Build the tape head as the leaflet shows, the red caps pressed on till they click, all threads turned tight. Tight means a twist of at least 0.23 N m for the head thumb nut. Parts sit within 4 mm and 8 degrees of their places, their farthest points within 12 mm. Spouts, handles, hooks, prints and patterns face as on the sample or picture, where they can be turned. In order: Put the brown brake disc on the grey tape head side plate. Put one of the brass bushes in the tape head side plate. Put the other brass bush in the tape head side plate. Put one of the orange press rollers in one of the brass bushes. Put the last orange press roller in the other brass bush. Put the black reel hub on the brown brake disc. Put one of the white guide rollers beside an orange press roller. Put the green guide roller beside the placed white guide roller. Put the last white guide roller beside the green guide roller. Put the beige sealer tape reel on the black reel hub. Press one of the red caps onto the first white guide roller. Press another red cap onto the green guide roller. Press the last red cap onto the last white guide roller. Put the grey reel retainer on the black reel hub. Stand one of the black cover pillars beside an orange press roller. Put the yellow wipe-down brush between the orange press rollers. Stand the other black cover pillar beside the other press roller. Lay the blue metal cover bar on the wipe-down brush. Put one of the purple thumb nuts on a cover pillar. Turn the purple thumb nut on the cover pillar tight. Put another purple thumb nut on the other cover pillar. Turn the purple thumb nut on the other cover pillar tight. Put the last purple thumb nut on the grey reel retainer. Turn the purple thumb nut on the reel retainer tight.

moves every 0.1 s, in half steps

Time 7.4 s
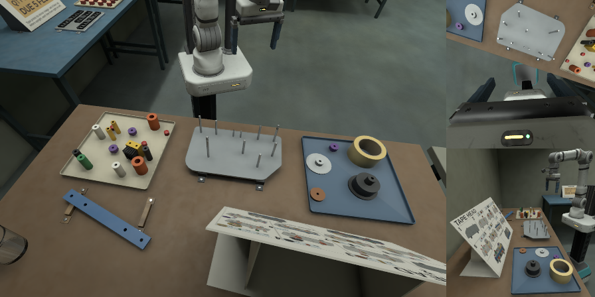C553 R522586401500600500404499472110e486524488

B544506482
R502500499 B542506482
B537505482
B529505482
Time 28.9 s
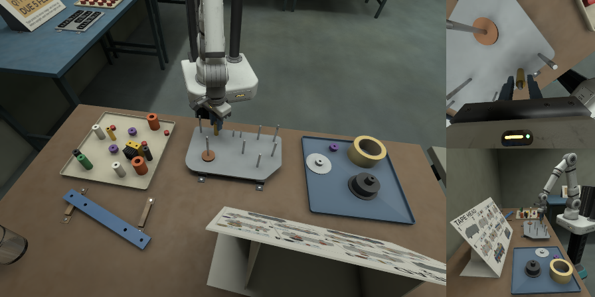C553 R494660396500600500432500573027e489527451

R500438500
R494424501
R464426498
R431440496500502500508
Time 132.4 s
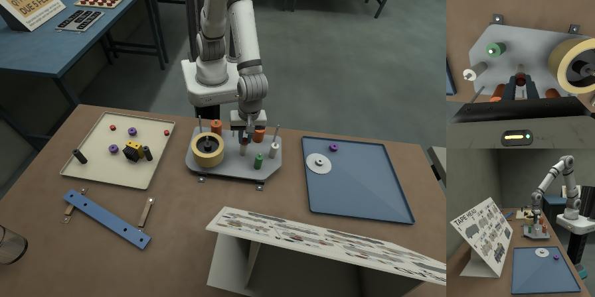C553 R520654372500600499400500494019e500533438

R500498500
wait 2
R500502500
R500504500
hold
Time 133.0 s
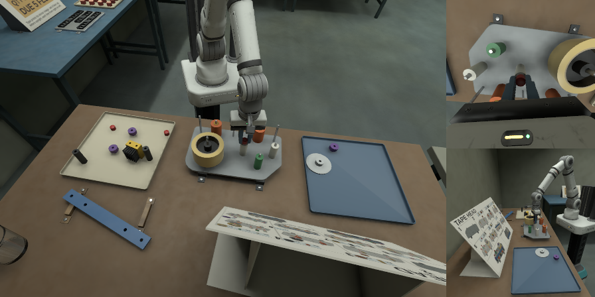C553 R520654372499600499400499494019e500533438

R500506500
hold
hold
R500506500500500500510
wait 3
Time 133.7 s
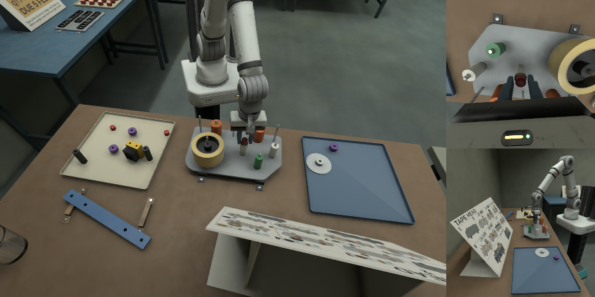C553 R520655372499600499400499494029e500533437

hold
hold
R500484500
R500464500
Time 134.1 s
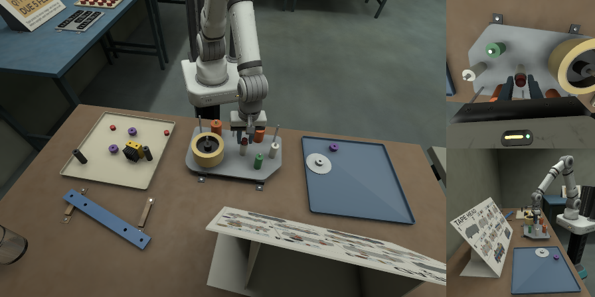C553 R520654372499600499400499494029e500533438

R495440503
R485428505500500500508
R452438511
R419462520
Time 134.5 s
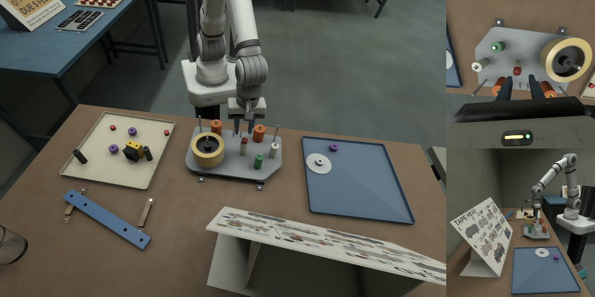C553 R516641373499600499400499494037e496529447

R399488526
R396504525
R398516525
R396520525
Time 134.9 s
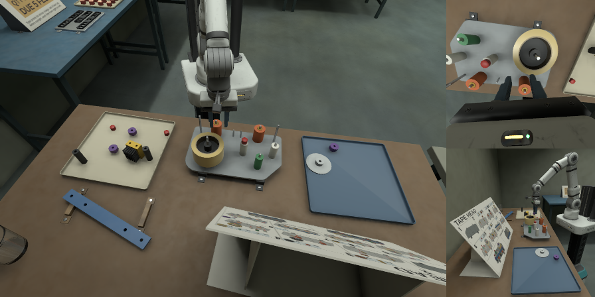C553 R494640379500600499400500494037e489526453

R395520527
R395522527
R395522527
R396522525
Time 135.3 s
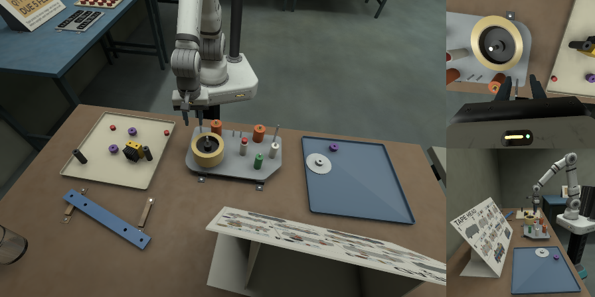C553 R472645384500600499400500494037e483526455

R395522527
R395522527
R396522525
R396522525
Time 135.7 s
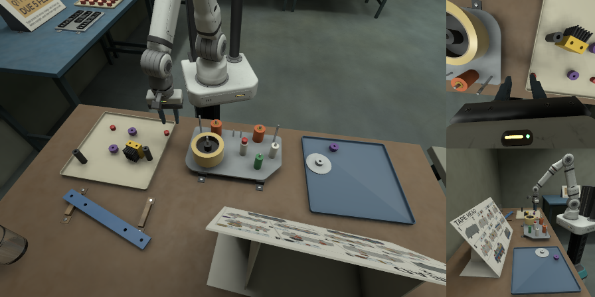C553 R450649390500600499400500494037e476527453

R394522524
R394522524
R395522527
R395522527
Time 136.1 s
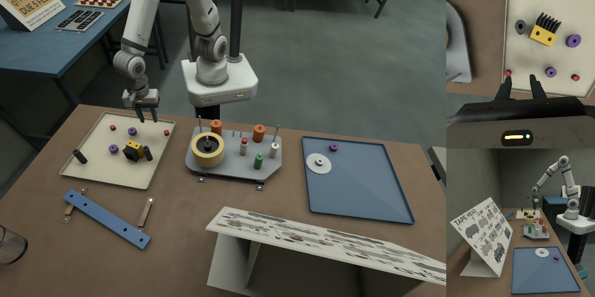C553 R431653395500600499400500494037e466530450

R395522527502500500500
R394522524
R394524524
R396526525
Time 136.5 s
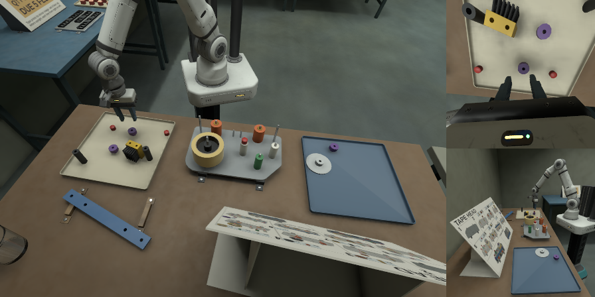C553 R409657400501600500400501494037e453534447

R402528524
R411532520
R430536516
R450538513
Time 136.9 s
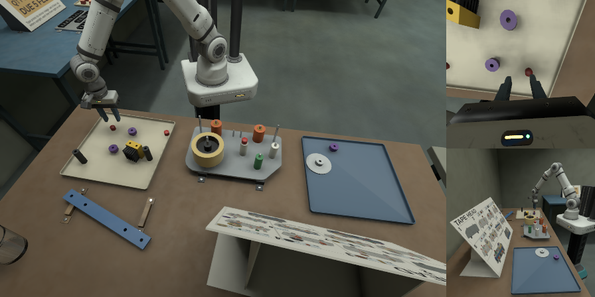C553 R388664406501600500400501494037e440541446

R470532507
R487524503
R496514499
hold
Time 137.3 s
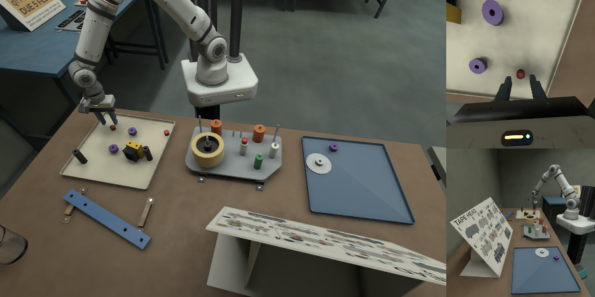C553 R384670407500600500400500494037e436545444

hold
hold
R502508500
R501520502
R501528502
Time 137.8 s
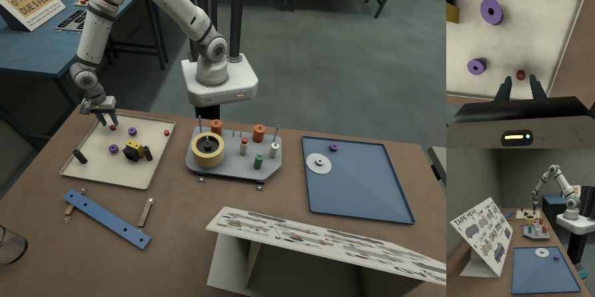C553 R384672407500600500400500494037e435545443

R500530500
R500524500
R500518500
hold
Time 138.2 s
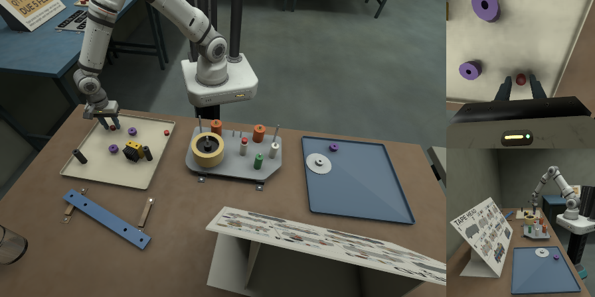C553 R384677407500600500400500494037e432548442

hold
R500500500500500500463
R500500500
hold
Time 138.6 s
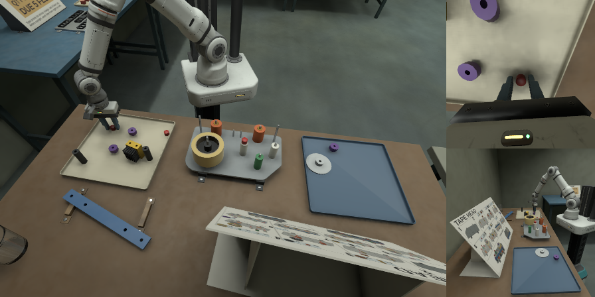C553 R384678407500600500400500494031e432548442

hold
hold
hold
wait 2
R502484500
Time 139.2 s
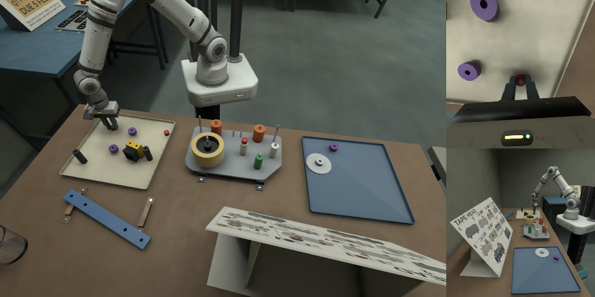C553 R384677407500600500400500494019e432548442

R507464497
R525446491
R547440484500498500500
R571442476500496500500
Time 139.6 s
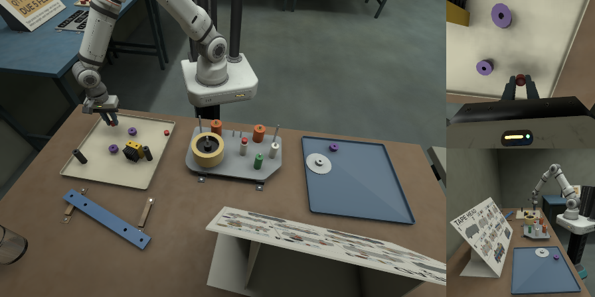C553 R389668405500600500400500494019e439542444

R589450472500494500500
R598460468
R600466466500496498500
R600470466500494498500
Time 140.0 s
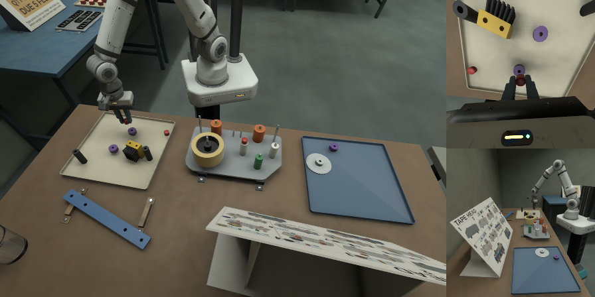C553 R406659399499600500400499491019e454535446

R602472467500494500500
R604472467500494500500
R602472467499494498500
R601472464499496498500
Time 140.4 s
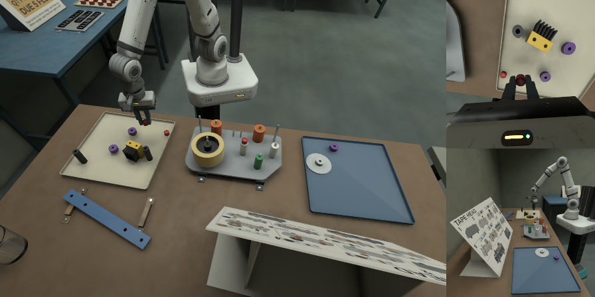C553 R430653391499600500401499486019e466530448

R603474465500496498500
R603472465500494498500
R602472467500494498500
R602472467499494498500
